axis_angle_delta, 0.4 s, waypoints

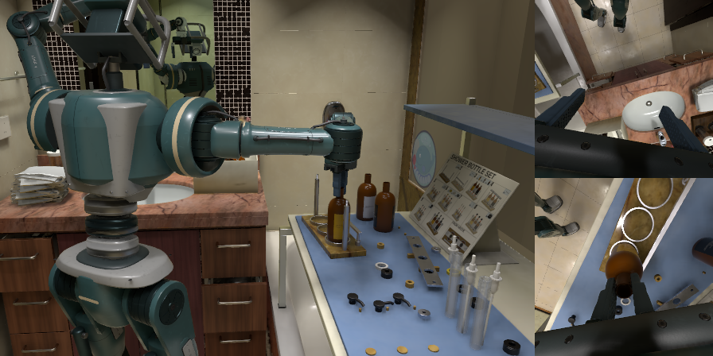R 478 -425 1046, -1 -1 -100, 96 -27 -1, 22. L 347 231 1414, 0 0 -100, 0 100 0, 110. Base. Camera -778 -781 1462, 87 41 -28, 43 -90 0

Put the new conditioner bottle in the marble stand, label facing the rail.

right position: 0.0 0.0 -0.7; rotation: 0.18 -0.97 0.15 0.1; gripper: 1.6
left position: 0.0 0.0 0.0
base: 0.0 0.0 0.0
